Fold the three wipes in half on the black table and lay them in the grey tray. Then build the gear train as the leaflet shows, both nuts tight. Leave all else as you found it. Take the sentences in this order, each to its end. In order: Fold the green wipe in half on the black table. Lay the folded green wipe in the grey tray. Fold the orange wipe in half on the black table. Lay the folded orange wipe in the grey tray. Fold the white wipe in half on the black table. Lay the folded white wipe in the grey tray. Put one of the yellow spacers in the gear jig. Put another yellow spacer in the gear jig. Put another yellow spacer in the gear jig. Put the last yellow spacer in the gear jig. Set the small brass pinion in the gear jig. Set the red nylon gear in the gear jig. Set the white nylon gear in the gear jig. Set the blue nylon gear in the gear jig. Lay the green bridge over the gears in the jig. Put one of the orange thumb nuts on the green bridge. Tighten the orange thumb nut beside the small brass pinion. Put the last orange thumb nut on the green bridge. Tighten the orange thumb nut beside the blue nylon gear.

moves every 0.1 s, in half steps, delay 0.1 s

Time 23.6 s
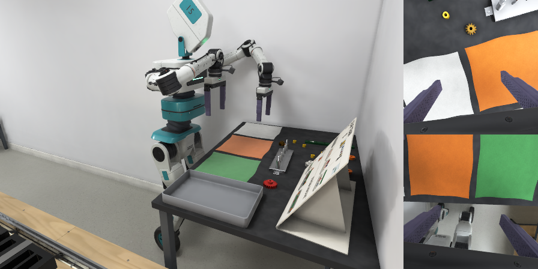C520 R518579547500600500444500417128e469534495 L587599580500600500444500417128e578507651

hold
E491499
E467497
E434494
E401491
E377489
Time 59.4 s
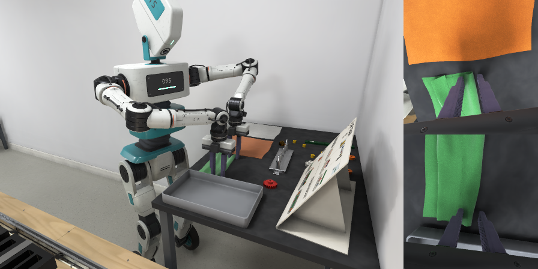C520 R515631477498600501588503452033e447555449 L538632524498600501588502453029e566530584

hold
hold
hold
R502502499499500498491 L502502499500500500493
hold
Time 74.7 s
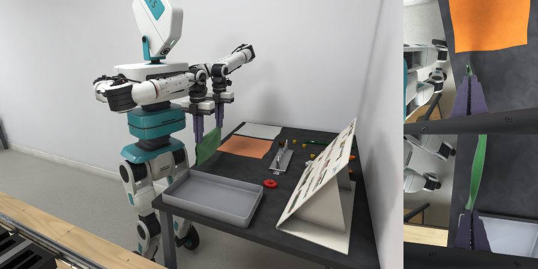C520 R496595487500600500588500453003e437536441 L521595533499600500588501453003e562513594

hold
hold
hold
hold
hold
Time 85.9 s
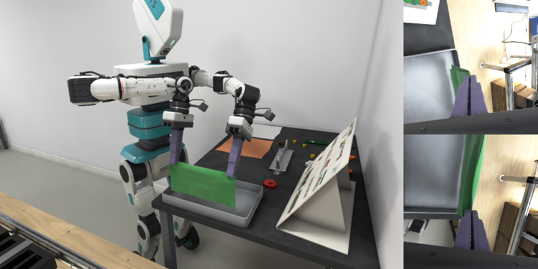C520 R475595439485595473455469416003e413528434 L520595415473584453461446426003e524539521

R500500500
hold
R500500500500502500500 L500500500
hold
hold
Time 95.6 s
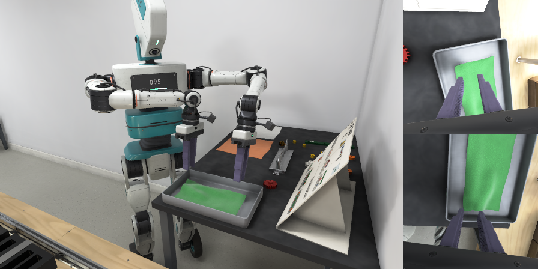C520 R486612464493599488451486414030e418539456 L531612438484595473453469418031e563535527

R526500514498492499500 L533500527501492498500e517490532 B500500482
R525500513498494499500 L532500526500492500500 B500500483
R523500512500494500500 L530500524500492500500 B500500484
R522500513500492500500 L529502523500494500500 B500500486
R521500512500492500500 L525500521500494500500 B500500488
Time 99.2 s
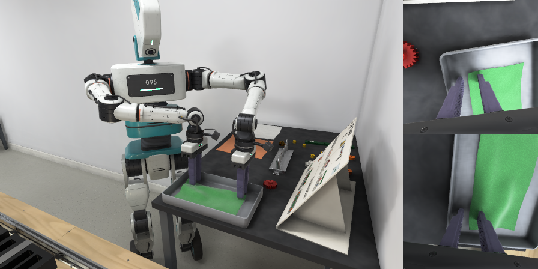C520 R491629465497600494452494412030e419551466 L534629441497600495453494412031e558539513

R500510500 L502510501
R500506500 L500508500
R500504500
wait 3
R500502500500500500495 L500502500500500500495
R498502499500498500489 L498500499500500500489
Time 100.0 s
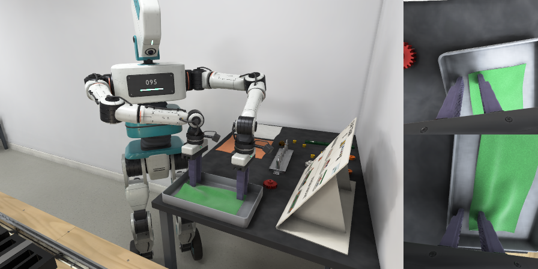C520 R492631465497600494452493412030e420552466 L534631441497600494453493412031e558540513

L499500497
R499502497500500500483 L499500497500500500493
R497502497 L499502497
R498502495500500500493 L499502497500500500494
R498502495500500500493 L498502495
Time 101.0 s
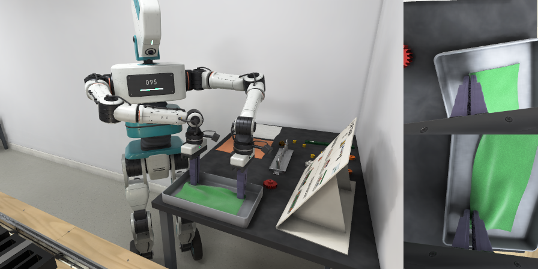C520 R491630463497600494453493412006e419552466 L533631439497600494453493412003e557540511

R494508493 L498502495
R496508494 L500502496
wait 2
R497508497
hold
R498504495 L499498497
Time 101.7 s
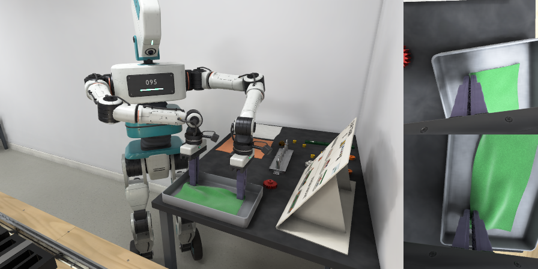C520 R490630462497600494453493412006e418552465 L533631438497600494453493412003e557541511

R493494491503500499500 L497488492503500499500
R491480485503500497490e483486489 L494474489
R493466486503500497500e485478489 L495462491505500498500
R497452492505500498500e491474492 L498452495505500498500
R500438500505500498500 L501438498505500498500
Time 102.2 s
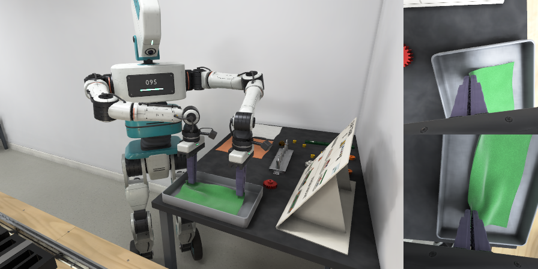C520 R489626460498600495453495412003e416549463 L532626437498600496453495412003e555538509

R501426503505500498500 L503428503505500498500
R503422508 L503422508503500497500
R506422511503500499500 L505422513503500497500e501460507
R510432517 L508432517e505464513
R512442523 L512444523e512468523
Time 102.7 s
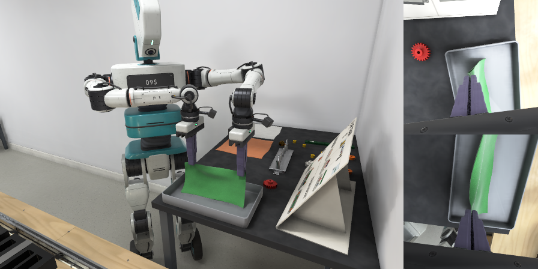C520 R490604462500600499453500412002e414540462 L533604438500600499452499412003e555529510

R517452531 L516452533e520476530
R520456539 L521456542
R525464548 L525462548
R527472548 L527470548
R517484531 L517484531
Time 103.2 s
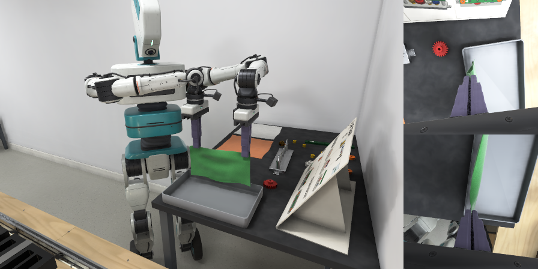C520 R495593471500600500453500412002e420533466 L538593447500600499453499412003e561523519

hold
hold
hold
hold
hold
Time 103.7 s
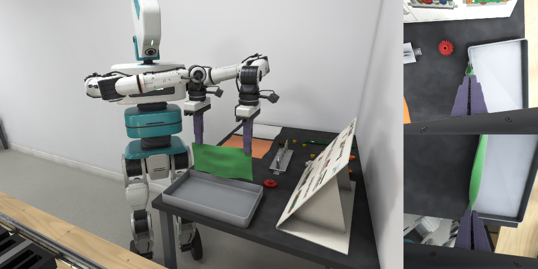C520 R497591474500600500453500412002e422532467 L540591451500600500452500412003e563523523

R500500500
hold
hold
hold
hold
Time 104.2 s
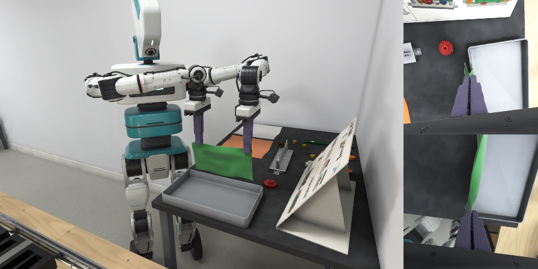C520 R497591475500600500453500412002e423532467 L540591451500600500452500412003e563523523

hold
hold
hold
hold
hold
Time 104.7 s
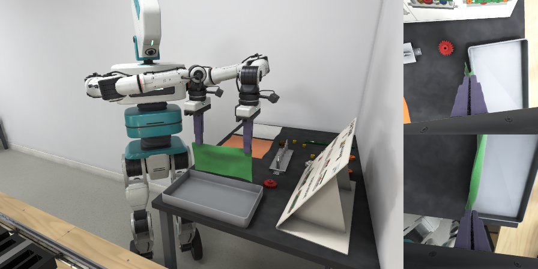C520 R497591475500600500453500412002e423532467 L540591451500600500452500412003e563523523

hold
hold
hold
hold
hold
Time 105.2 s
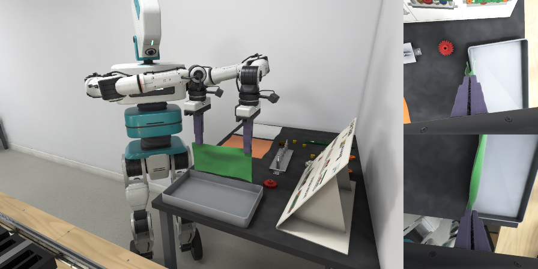C520 R497591475500600500453500412002e423532467 L540591451500600500452500412003e563523523

hold
hold
hold
hold
hold
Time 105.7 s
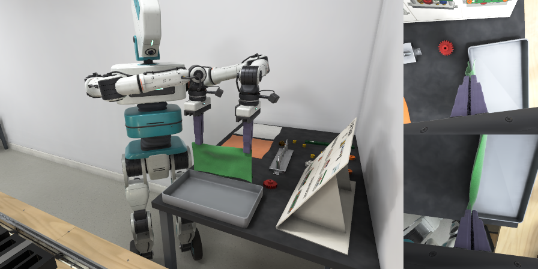C520 R497591475500600500453500412002e423532467 L540591451500600500452500412003e563523523

hold
hold
hold
hold
hold
hold
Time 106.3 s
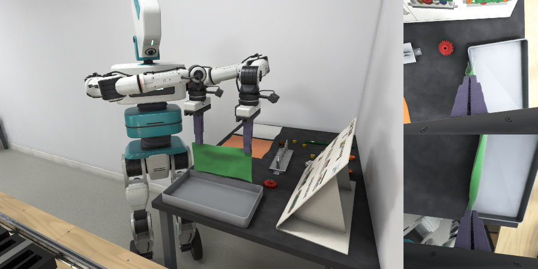C520 R497591475500600500453500412002e423532467 L540591451500600500452500412003e563523523

hold
R509502519 L510502517
R516506533e521496513 L518506534
R516510533 L516510533
R511518520 L511518520502500501500
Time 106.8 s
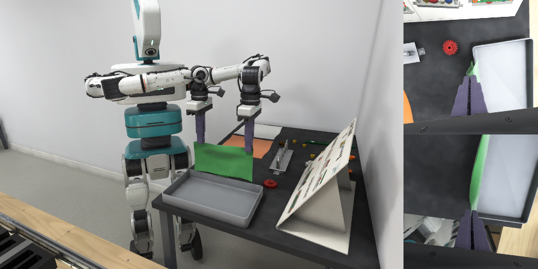C520 R499592479500600499453499412002e425532468 L542592456500600499453499412003e565523526

R502540505 L504540506
R498556495 L498558495
R491550481 L490550483
R483534469 L485534470
R476522455 L476522455
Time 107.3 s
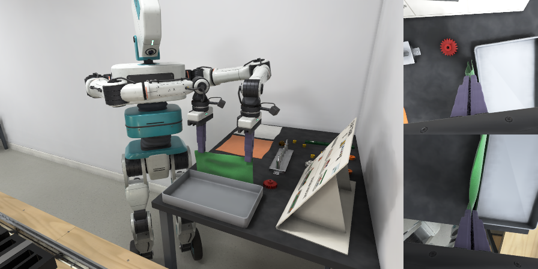C520 R498603478500600500453499412002e425537468 L542603455500600501452500412003e566527526

R471518444 L470518444
R468518441 L468516441
R468518443e467504482 L470518444
R472518449502500501500e471502486 L472518449
R477518456503500499500 L476520455496500500500
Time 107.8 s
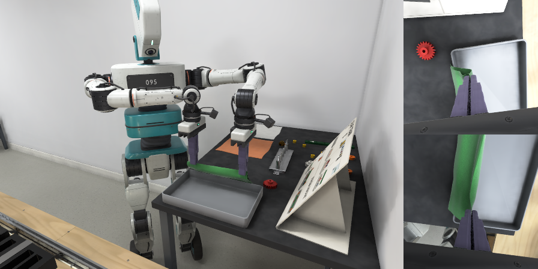C520 R490608463500600500453500412002e416540463 L534608440500600501452501412003e557530512

R478522460503502499500 L479522458
R478522460503502497500 L480522461496500500500
R479524463503500497500 L481522462495500502500
R483526464505500498500 L483526464
R484530467505500498500 L482530466497500501500
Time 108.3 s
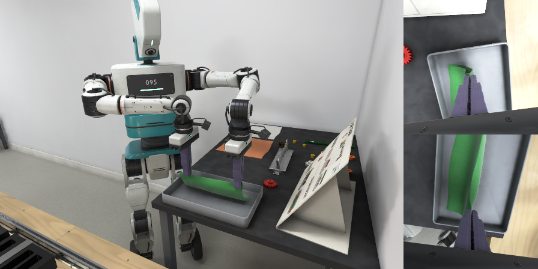C520 R485613454502600503452504412002e409544460 L529613430499600498452498412003e549534503

R483534469506500496500 L483536469497500501500
R484536471506500496500 L484536471497500501500
R487538475506500496500 L487536475497500501500
R490534478503500497500 L490534478
R492530483503500497500 L493530482
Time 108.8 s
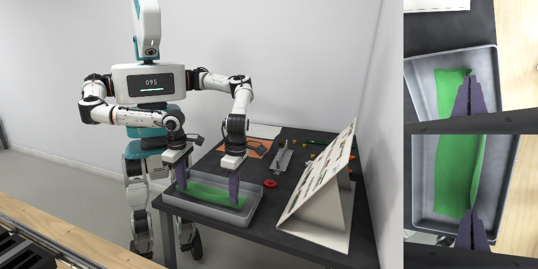C520 R481623445505599509453510413002e405550459 L524623422497600496452496412003e540541497

R493524486503500497500 L493526486
R494522489503500497500 L494520489
L496512494498500499500
R499504497
hold
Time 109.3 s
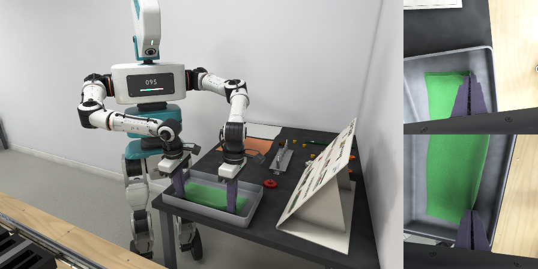C520 R479628442507599512453514413002e404554459 L522628418497600495453495412003e535545494

hold
R499502497499500502514 L501506498500500500514
R498502495499500502510 L500506496500500500510
R497502492499500502500 L500506496
R496500494497500501500 L500504496500500500500
R498498495495500502500 L498500495
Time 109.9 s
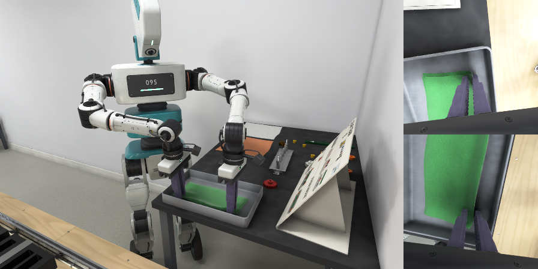C520 R478629441506599512453513413016e404554460 L522629418497600495453494412013e535545494

R498498495495500502506 L497496497497500501506
R500494496497500503500 L497494497
R498490495497500503500 L498490495497500501500
R497484497495500502500 L498486495
R496480498492500503506 L499478497497500501506
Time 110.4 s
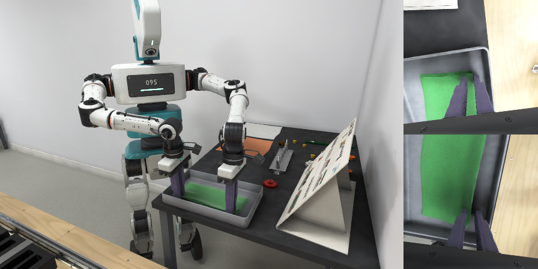C520 R478628440504600508453509412018e405553459 L521628416497600493452493412019e535545493

R500468500494500504500e503472497 L500466500
R503454503494500504506 L503454503500500500506e513468505
R505436509494500504500 L505438509e513456510
R505430513495500502500 L506430511e518458514
R505454509 L503454508
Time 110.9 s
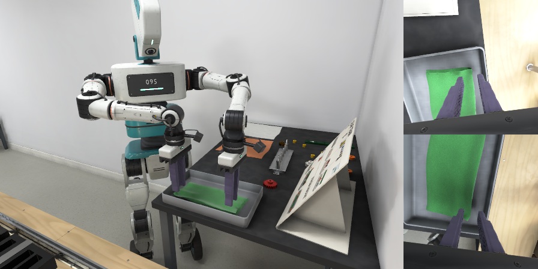C520 R478617440501600501452502412030e405545459 L522617417496600492453491412031e538537495

R502484501499500502500 L501484503
hold
hold
R502496512500488500500 L507496529502488501500
R504490521500478500507 L514492558504478502506
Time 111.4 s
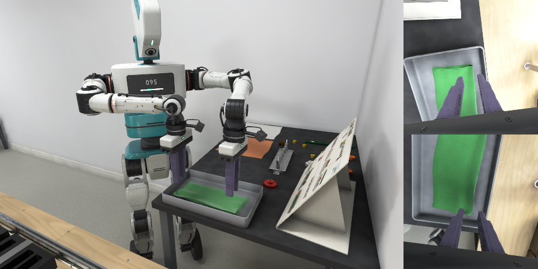C520 R478611441500600500452500412030e405542459 L522611418496600492453492412031e539535496

R504488526500474500500 L521488569504474502500
R504488526500474500500 L519488569504474500500
R503488523500474500500 L517488568506474500500
R503488523500474500507 L517488568506474500507
R504490526500474500500 L519490569504474500500
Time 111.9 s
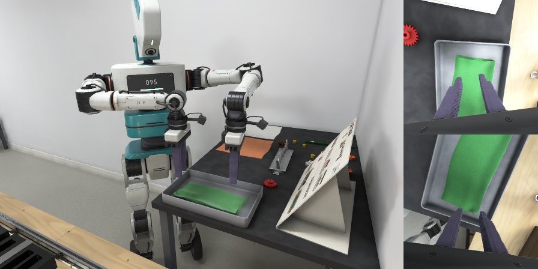C520 R479608447500600500474500404037e405540459 L526608435498600495474494404037e554530508

R504490526502474501500 L517490568504472500500
R505488524502472501500 L517488568506472500500
R505488524500472500506 L517488568507474499507e526482546
R502490525500474500500 L517488568505474498500
R501490522500476500500 L515490563504476500500
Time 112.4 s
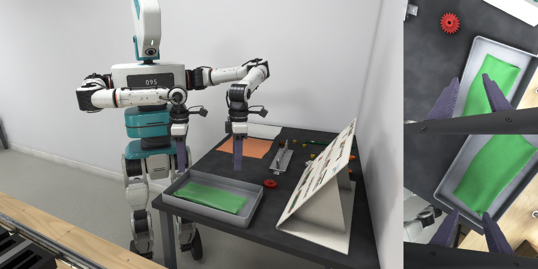C520 R481605454500600500499500400050e406539459 L531605454499600498499498400051e563526522

R503494514500486500500 L511494540504486500500
hold
hold
L498500499500500500500
hold
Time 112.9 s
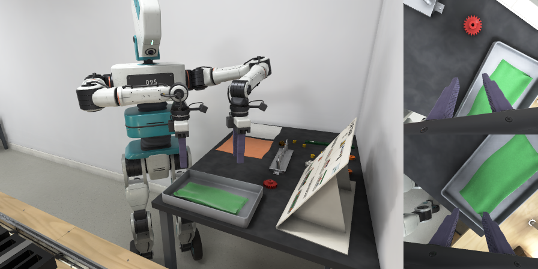C520 R481603457500600500511500401050e406539459 L534603462500600500511500401051e567525529

hold
L501500498
B500500505
B500500514
B500500524
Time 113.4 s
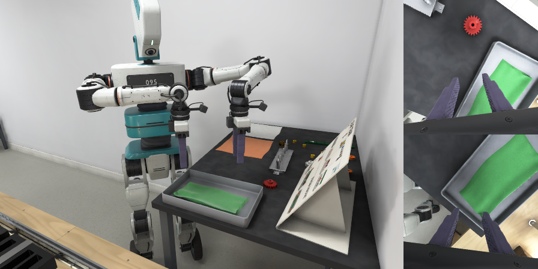C520 R482604457500600500511500401050e407539459 L534603463500600500511500401051e567525529

B500500533
L501500503 B500500542
R502498501 B500500551
L502500501 B500500558
R502500501500498500500 B500500564
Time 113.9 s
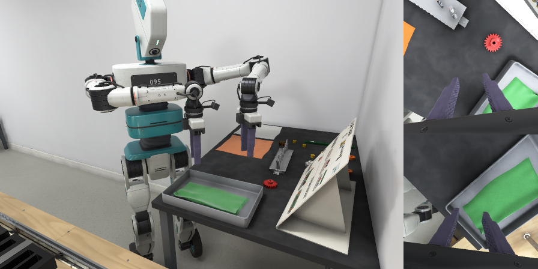C520 R495603465500600500524500403050e421539456 L546603477500600500525500403051e570525548

L502500501 B500500570
B500500575
B500500578
B500500579
B500500580
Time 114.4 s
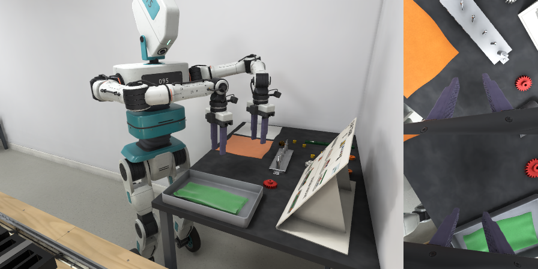C520 R519603484500600500550500414050e449539455 L565603510500600500550500413051e568525584

B500500579
B500500578
B500500575
B500500571
B500500565
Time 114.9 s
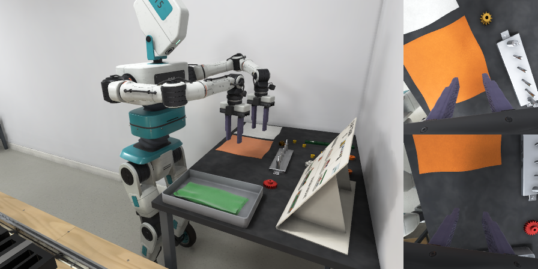C520 R536603509500600500572500430050e480539464 L573603546500600500571500430051e555525622

B500500559
B500500552
B500500544
L499500498 B500500535
B500500525
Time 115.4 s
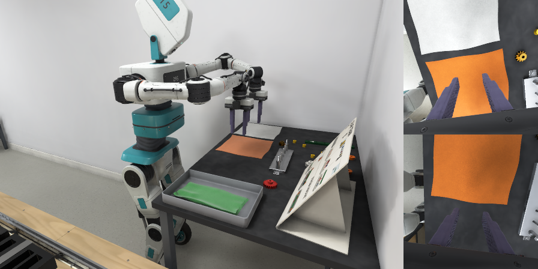C520 R545603534500600500586500450050e499539475 L572603579500600500586500449051e539525646

R500500498 B500500516
R499500496 L502500498
R500500498
L500500498
R500500500500502500500
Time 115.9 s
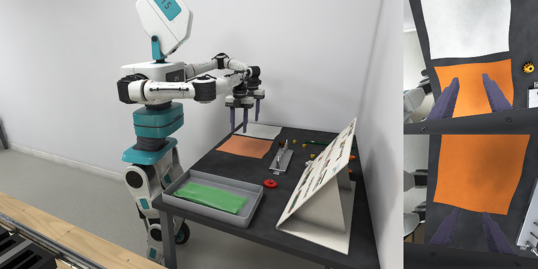C520 R546603540500600500589500454050e503539478 L571603586500600500589500454051e534525651

hold
hold
R499546496 L501546494
R499590492500502500500 L502590489500502500500
R500600490 L504600489
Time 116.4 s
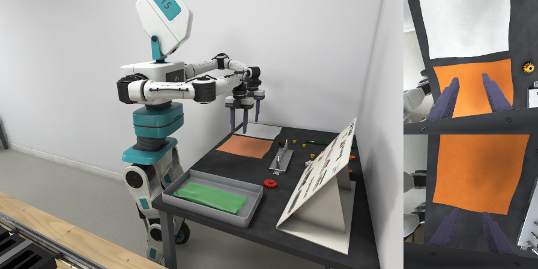C520 R546607539500600500588500453050e503541478 L571607586500600500589500454051e535527650

R500584492500500500496 L504584491500500500496
R499566496 L501566494
R500550498e496520499 L501550496
R500534498500502498506 L502534498498502498506
R500524498 L500522498
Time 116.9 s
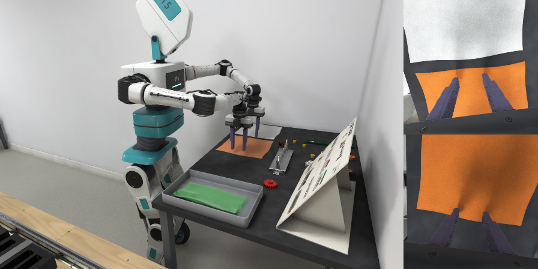C520 R546628538500600500588500453047e502552478 L572628583500600500588501453051e539535645

R500516500 L498514500500500500500
R500510500 L500510500
L500506500
hold
hold
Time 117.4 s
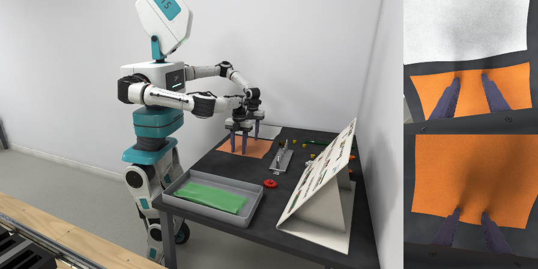C520 R546632537500600500588499452046e502553478 L572632583500600500588500453047e539537645

R500504500500500500490 L500504500500500500490
R500504500500500500490 L500504500500500500490
R500504500500500500490 L500504500500500500490
hold
R502504500500500500500
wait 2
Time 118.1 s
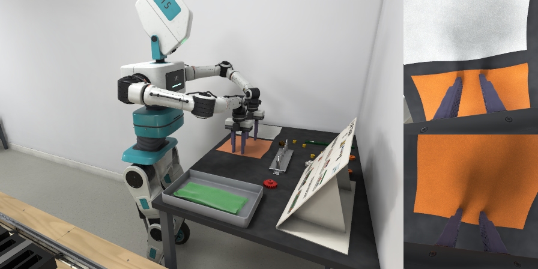C520 R546632538500600500588500452036e502553478 L572632583500600500588500453037e539537645

R502504500500500500493 L500504500500500500492
hold
hold
R500504500500500500504
hold
hold
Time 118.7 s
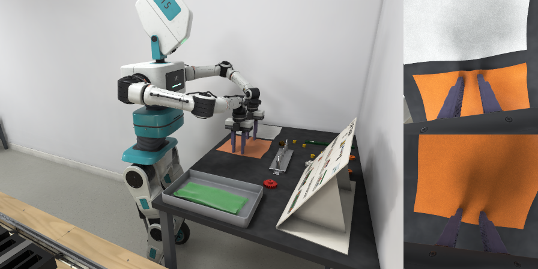C520 R546632538500600500588500452036e502554478 L572632583500600500588500453030e539537645

hold
hold
R502504500500500500514 L502502502498500500505
hold
R500504500500500500490
R500504498500500500490 L500504500
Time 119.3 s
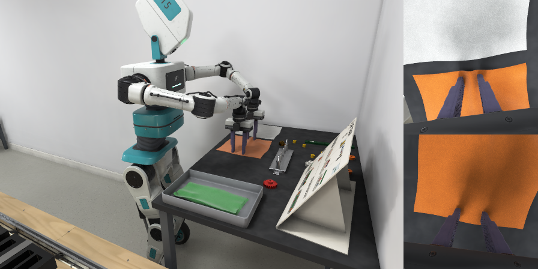C520 R546632538500600500588500452045e502554478 L572632583500600500588500453029e539537645

R500504498500500500490 L500504500500500500496
R500504500500500500495
hold
hold
hold
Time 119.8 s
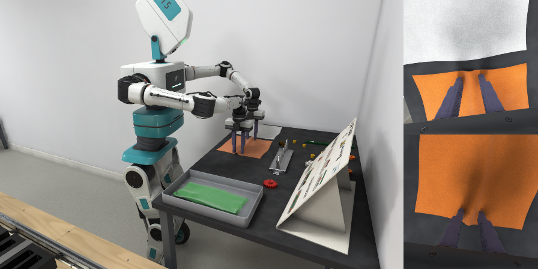C520 R546632538500600500588500452031e502554478 L572632583500600500588499453032e539537645

hold
R500504498500500500490 L500504500500500500490
R500504498500500500490 L500502500500500500490
hold
R502504498498500500490 L500502500500500500490
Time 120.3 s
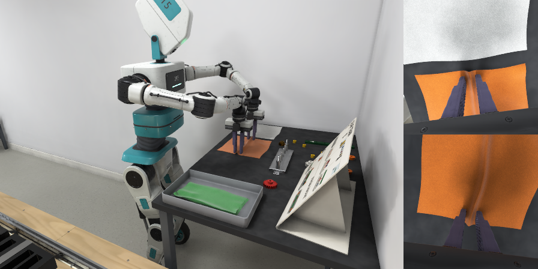C520 R546632538500600500588500452021e502554478 L572632583500600500588500453021e539537645

R502504498498500500490 L500502500500500500490
R500504498500500500503 L500502500500500500490
L502502500500500500493
L502502500500500500503
hold
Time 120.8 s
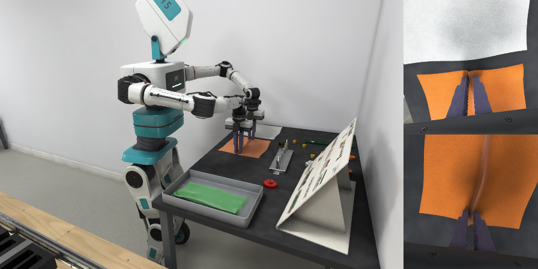C520 R546632538500600500588500453012e502554478 L572632583500600500588500453006e539537645

R500504500500500500493 L500502500500500500503
R500504500500500500493
hold
hold
R500504498498500500495 L500502502500500500495
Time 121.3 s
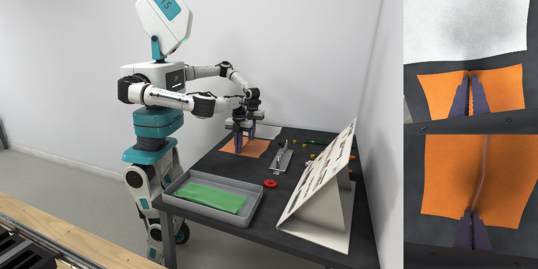C520 R546632538501600500588500453005e502554478 L572632583500600500588500453008e539537645

hold
hold
hold
hold
hold
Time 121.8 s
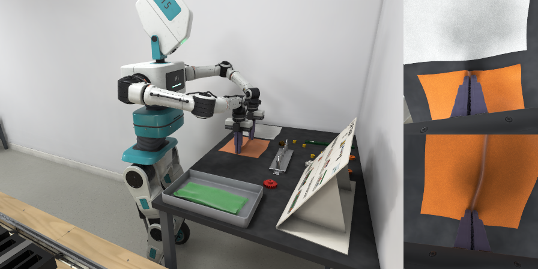C520 R546632538500600500588499453002e502553478 L572632583500600500588500453003e539537645

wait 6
R498482500 L498480502e497484505
R494458501 L494456503e494474509
R489442504 L489442504
R481438510 L481438508
R472432515500502502500 L472432515
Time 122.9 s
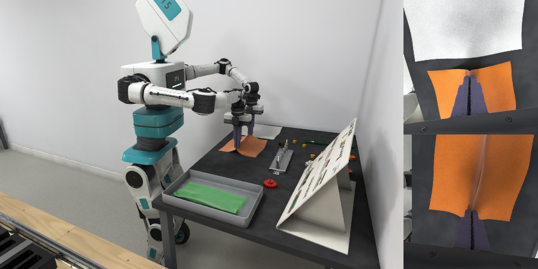C520 R545624538501600500588499453002e502550477 L570624584501600500588499453003e537533647

R461426522e501458494 L459428522500500502500
R450430526 L450428526
R446436529 L444436529
R448448528 L444448529e465484541
R454460525 L448460526
